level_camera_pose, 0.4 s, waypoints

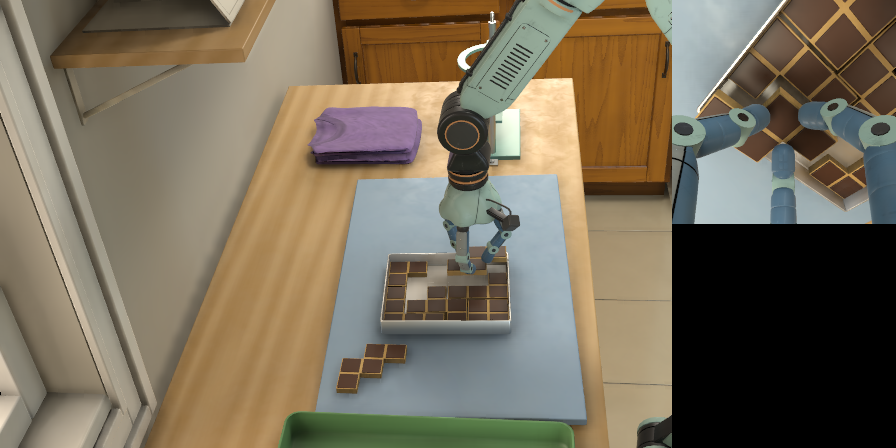R 113 937 1147, 3 100 -1, -99 2 -10, 27, tips 0 -20 146, 19 10 146, -20 11 146. Base. Camera 1868, -7 59 80, 99 12 0
R528734537503600499401502490027t500500500i500500500m500500500 B500500500

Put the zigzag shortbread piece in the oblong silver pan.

R528736537502600499401502490012t500506498i490496496m510495496
